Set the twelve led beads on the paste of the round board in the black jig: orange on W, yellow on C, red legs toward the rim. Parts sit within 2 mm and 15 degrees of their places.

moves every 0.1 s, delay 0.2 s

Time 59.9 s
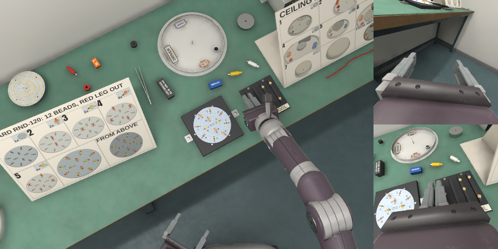C576 R546843358472561574594500535007e583774258 L504871263550526583586499449094e445795225

R496500494500507500500
R495500496500506500500
R496500497500506500500
R492500496500509500500
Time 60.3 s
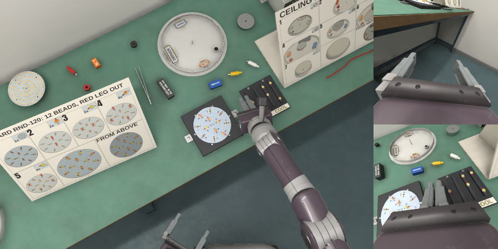C576 R544844356480561577597500526007e582786252 L504871263550526583586499449094e445795225

R487500493500514500500
R483499492501518500500
R482498491501520500500
R483501491501519500500
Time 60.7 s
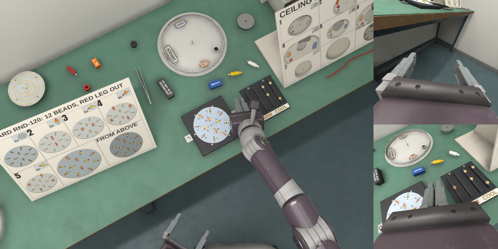C576 R539844354493561579600500509007e575794250 L504871263549527583586499449094e445795225

R483505492500519500500
R484507492500517500500
R487507493500513500500
R493504495500509500500
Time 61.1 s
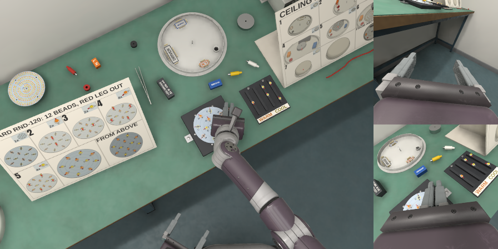C576 R531845351516561578598499480007e563801253 L504871263549527583586499449094e445795225

R497502497
R500500499501501500500
hold
Re496477504
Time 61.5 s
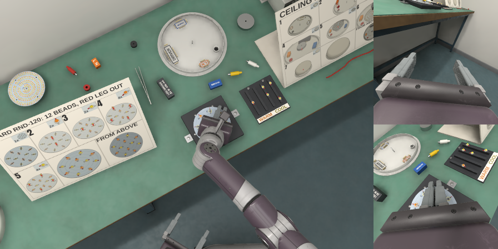C576 R528847349525561575595499469007e559804254 L504871263549527583586499449094e445795225

R501498499500500500500
hold
Re496478504
hold
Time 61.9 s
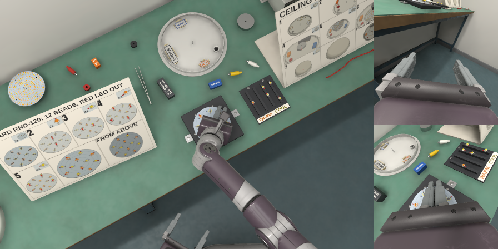C576 R528847349525560576595499469007e559804254 L504871263550526583586499449094e445796225

Re496478504
Re496478504
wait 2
R501501499e499498501
R501502499e499496501 Le500500500
R501502499
R501503499
hold
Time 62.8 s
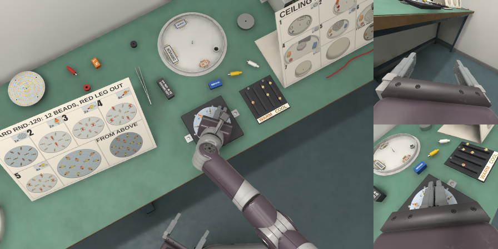C576 R528848350525560576595499469007e558803255 L504871263550526583586499449094e445796225

R501500499
hold
hold
hold
R501499499500500500515
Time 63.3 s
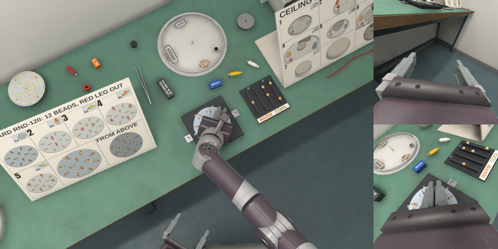C576 R528849349525560576595499469007e558803255 L504871263550526583586499449094e445796225

hold
hold
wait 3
R501494500
R502489500500498500500
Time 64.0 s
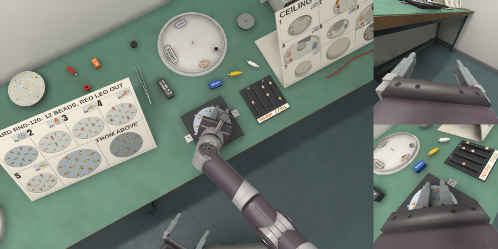C576 R528849349525560576595499469022e558803255 L504871263550526583586499449094e445795225

R506487501500493500500
R511488503500489500500
R514492505500485501500
R515496505499482501500
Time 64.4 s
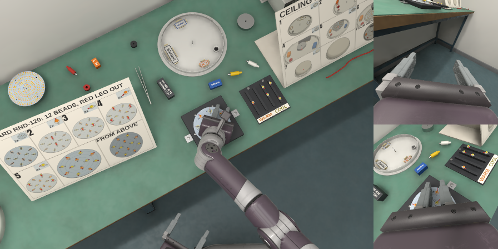C576 R529845350520560577597499476022e563798253 L504871263550526583586499449094e445796225

R516498505499481500500
R516498505500481500500
R515499505500481500500
R515499505499481500500
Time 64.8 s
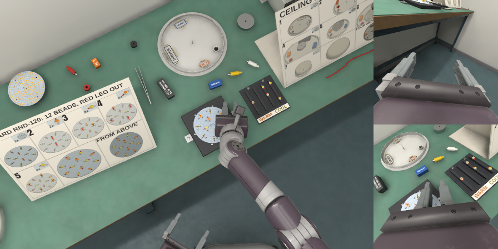C576 R536844353499561579600499502022e574790250 L504871263550526583586499449094e445796225

R516499506499481500500
R516499506500481500500
R515499506500482500500
R515501503500483500500e512467528
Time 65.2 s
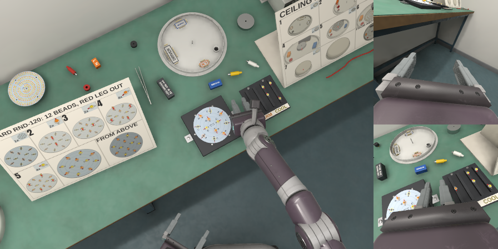C576 R542844356476562575595500531022e582776256 L504871263550526583586499449094e445796225

R516505501499480500500
R517508500498479500500
R515508501499483500500
R511505502500487500500
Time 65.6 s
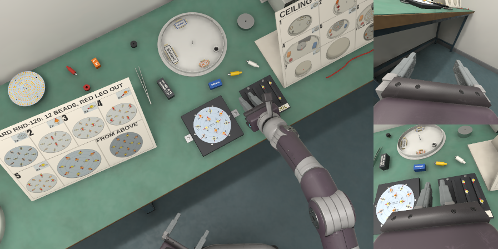C576 R548845358457562566584500555022e588768267 L504871263549527583586499449094e445795225

R507502501500492500500
R504500501500496500500
hold
hold
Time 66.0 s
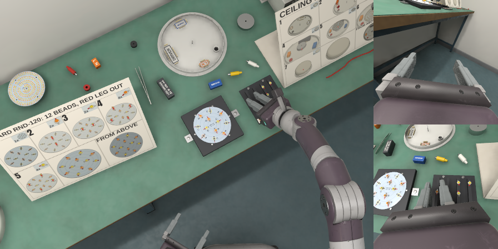C576 R552848358447563557574500568022e593770270 L504871263549526583586499449094e445795225

hold
hold
hold
R500501498
R500503497
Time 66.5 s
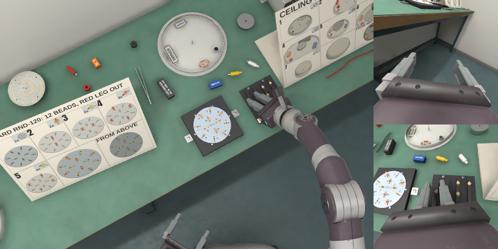C576 R552848359447563557573500568022e593771270 L504871263550526583586499449094e445795225

R500504498501500500500
R500504499
hold
hold
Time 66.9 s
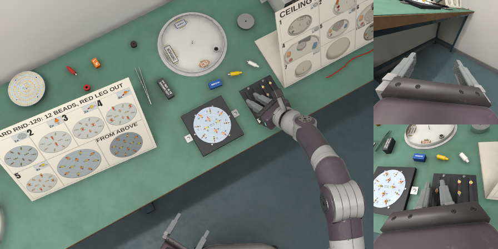C576 R552850358447562557573500568022e592771271 L504871263550526583586499449094e445795225

hold
R501499499500500500486
hold
hold
hold
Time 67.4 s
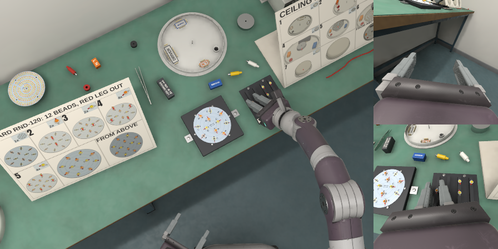C576 R552850358447562557573500568007e592772271 L504871263550526583586499449094e445795225

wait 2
R500494499500501501500
R498489498500502501500
R493487494500506500500
R488488490500510500500
R484489488501514500500
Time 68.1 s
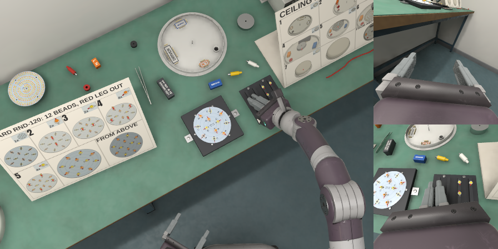C576 R551847358448562559575500566007e591769269 L504871263550526583586499449094e445795225

R482493487500516500500
R484497487499514500500
R488499489500511500500
R490499492500510500500
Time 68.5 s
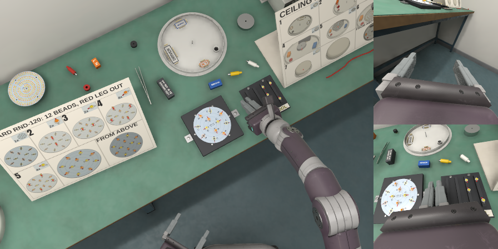C576 R543843353461562569587500549007e583766260 L504871263550526583586499449094e445795225

R488500490499510500500
R486502487499511500500
R486501486500513500500
R485500487500515500500
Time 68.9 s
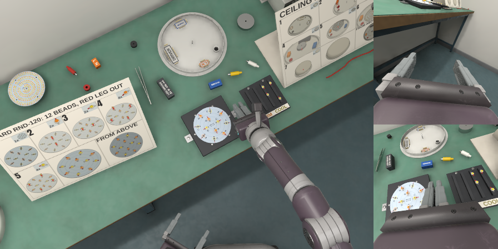C576 R538843349473562573594500535007e581781249 L504871263550527583586499449094e445795225

R482500486500517500500e481516492
R481500485500517500500e477507497
R480499485501517500500e475505498
R480499485501518500500e473507500
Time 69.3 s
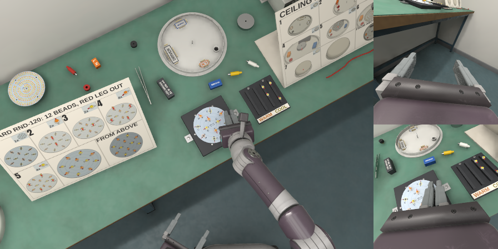C576 R530844343491562578599499513007e573789244 L504871263550527583586499449094e445795225

R480499485500518500500e470508502
R481502484500517500500
R481505484500517500500
R484507486500515500500
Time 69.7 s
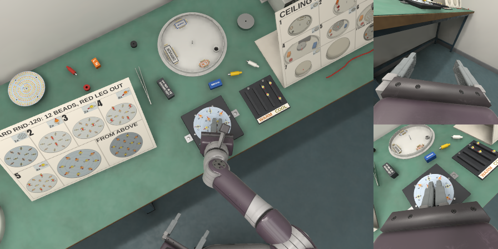C576 R521844337512562578599499486007e560792245 L504871263549526583586499449094e445795225

R487507489500512500500
R492505493500507500500
R497502496501503500500
hold
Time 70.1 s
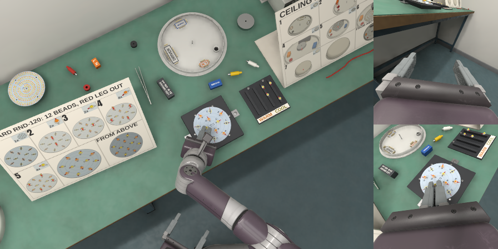C576 R514847332528562574594499466007e551800247 L504871263549527583586499449094e445795225

hold
hold
hold
hold
R501501499
